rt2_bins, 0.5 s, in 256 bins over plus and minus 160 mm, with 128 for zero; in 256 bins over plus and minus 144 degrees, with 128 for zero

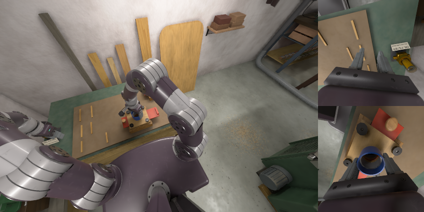R 391 -11 962, 0 0 -100, 76 64 0, 68. L 404 466 994, 1 -1 -100, 37 93 0, 40. Base. Camera 3 -24 1622, 50 -20 -84, -37 -93 0

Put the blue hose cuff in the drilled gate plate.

0 128 128 118 128 128 128 96 128 128 128 128 128 128 147 128 128 128
